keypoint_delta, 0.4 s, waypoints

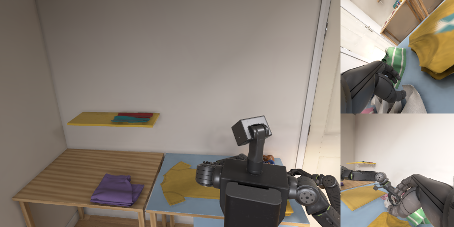R 646 887 1189, -75 60 27, -4 -45 89, 33, tips 13 16 104, 17 62 105, 3 62 105, -11 62 103, -23 64 92. L 536 1055 1416, 0 99 15, -99 1 -11, 27, tips 13 -20 104, 18 -59 105, 3 -59 105, -10 -59 102, -23 -61 91. Base. Camera 1906, -2 36 93, 100 5 0

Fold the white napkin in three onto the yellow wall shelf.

R500500500499502496499498504t500500500i500501500l500500500 L506542502491498504500500504t500500500i500501500m500500500r500500500l500500500 B500500500
